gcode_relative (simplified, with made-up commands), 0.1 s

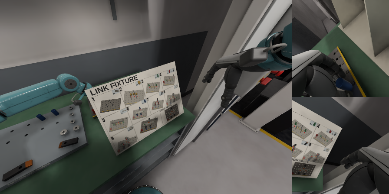R 405 -208 278, 0 0 -100, 100 0 0, 96, tips 15 -12 123, 21 106 124, 4 106 125. L 538 243 43, 0 0 -100, -61 79 0, 30, tips 15 -24 124, 21 -70 125, 4 -69 125. Base. Camera 162 2 475, 72 2 -69, 3 -100 0

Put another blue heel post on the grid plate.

T2 G91 G1 X0.0 Y0.0 Z9.9 A0.0 B0.0 C0.0 S30.7
